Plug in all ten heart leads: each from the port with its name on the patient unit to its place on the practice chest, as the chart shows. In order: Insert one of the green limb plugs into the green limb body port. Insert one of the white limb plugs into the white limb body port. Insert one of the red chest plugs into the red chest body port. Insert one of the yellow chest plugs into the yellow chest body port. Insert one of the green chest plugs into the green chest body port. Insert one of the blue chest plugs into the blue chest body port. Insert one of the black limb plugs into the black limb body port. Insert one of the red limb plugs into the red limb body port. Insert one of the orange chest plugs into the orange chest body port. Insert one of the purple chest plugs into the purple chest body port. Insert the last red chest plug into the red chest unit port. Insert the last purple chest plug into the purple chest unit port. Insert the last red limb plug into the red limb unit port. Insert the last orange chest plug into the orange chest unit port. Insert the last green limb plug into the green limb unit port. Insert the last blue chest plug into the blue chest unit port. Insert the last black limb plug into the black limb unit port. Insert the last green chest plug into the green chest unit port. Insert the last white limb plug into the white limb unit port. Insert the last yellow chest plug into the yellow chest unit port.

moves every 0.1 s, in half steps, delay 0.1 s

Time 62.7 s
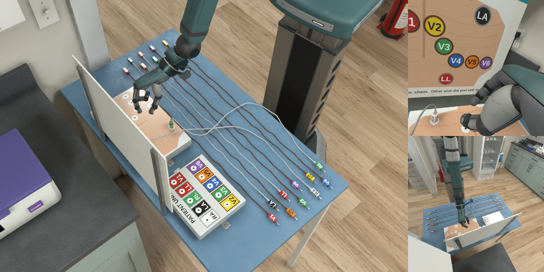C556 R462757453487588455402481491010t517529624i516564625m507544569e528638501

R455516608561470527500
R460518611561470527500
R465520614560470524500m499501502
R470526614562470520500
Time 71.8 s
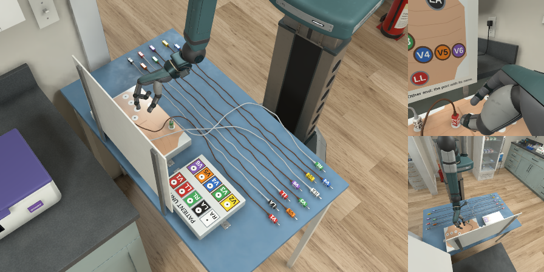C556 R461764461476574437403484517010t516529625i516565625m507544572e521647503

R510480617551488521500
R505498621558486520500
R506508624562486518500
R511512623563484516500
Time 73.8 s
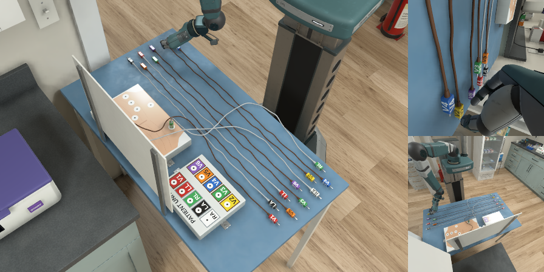C556 R472789557450561561426506433011t515528625i515565625m506543574e508664547

R497510505t500501500
R494522510500502500500t500501500
R492522509i500499500
R494516506500502500500t500505500i501495500
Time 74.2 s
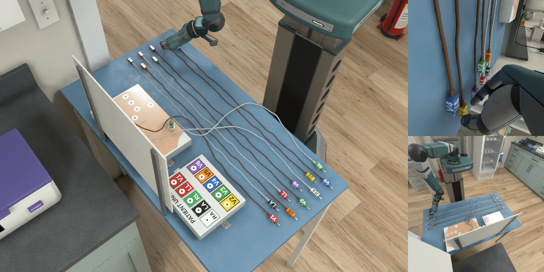C556 R472791558450561561426506433010t515529625i515564625m506543574e507666547

R498508503
R499504502t500504499i500497499
R500502500t501509497i501492497m500500498
Rt500503499i500497499m501500500
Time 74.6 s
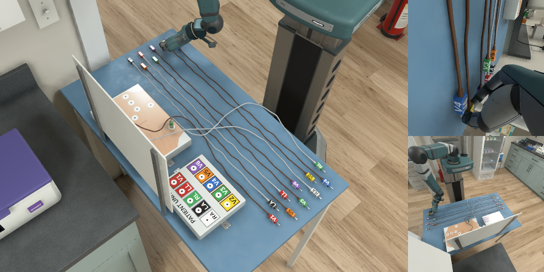C556 R471793559451561562425506434004t515533625i516560625m506544574e507668548

Rt500509498i501491498m500500498
Rt501515495i502485495m500500497
Rt502517494i503483494
Rm500500497
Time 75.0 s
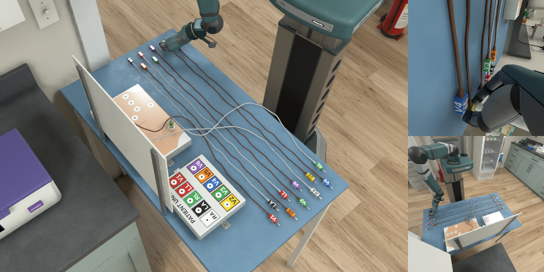C556 R471794559451561562425506434001t515535624i516559625m506544572e507668548

Rm500500497
Rm500500497
Rm500500497
hold
R500496500m500500497
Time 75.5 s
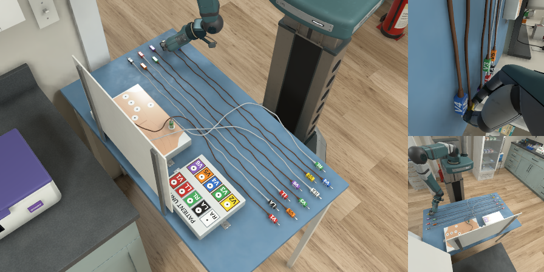C556 R471794559451561562425506434000t515536624i516558625m506544568e507668548

R502478497496502500500
R504454493491504499500
R500428484486506501500m500500497
R492412470476510502500
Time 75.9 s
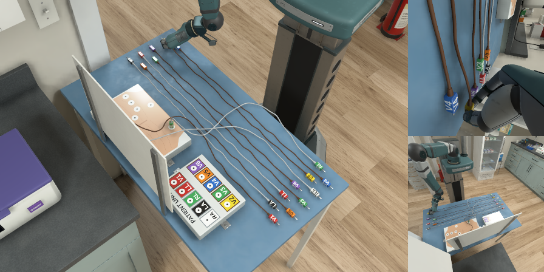C556 R471787557452564560424503435000t515536624i516558625m506544565e509658547

R476420446463512499500
R462438422454512499500
R457456407453512498500
R457470400452512495500
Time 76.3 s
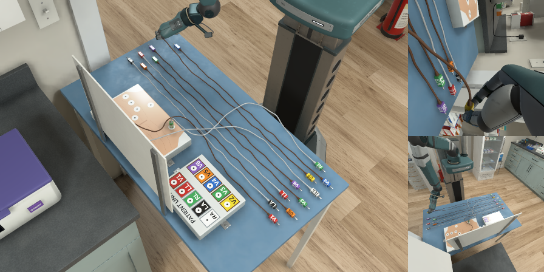C556 R466771543457579543418486444000t515536624i516558625m506544563e515642538

R460476395452512495500
R466478392453512493500
R473478389454512491500
R478478387455512490500
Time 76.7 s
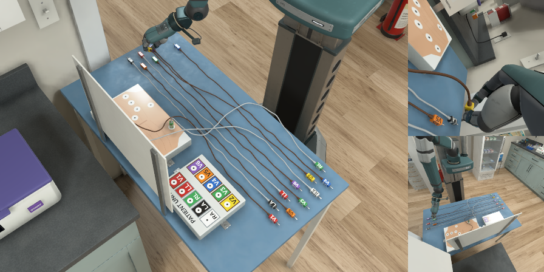C556 R459767523463591520413474458000t515536624i516558625m506544563e517639530

R483482388458512489500
R487482388459512487500
R494482388460512486500
R500482386460512486500
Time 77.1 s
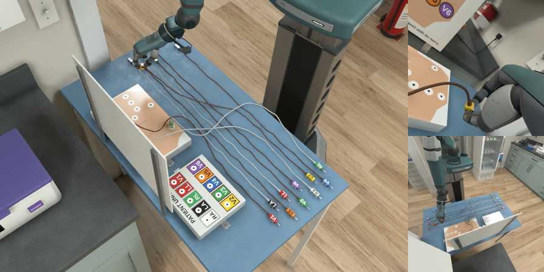C556 R455763498473596492407472475000t515536624i516558625m506544563e520637520

R500486386461514484500
R499494388458516480500
R489508393457522479500
R475528404456526476500
